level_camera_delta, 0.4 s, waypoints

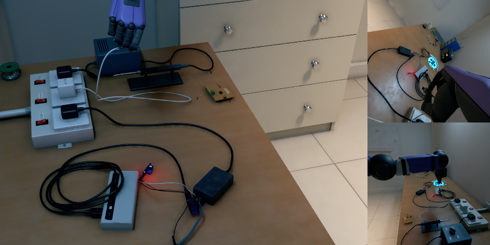R -125 547 1005, -25 97 -5, 17 0 -99, 0, tips 17 37 104, 19 58 104, 7 32 73, -8 28 67, -17 31 59. Base. Camera 1515, 0 60 80, 100 0 0

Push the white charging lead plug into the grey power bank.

R464431475499496509500t500503498i501496498m500500500r500500498l501500501
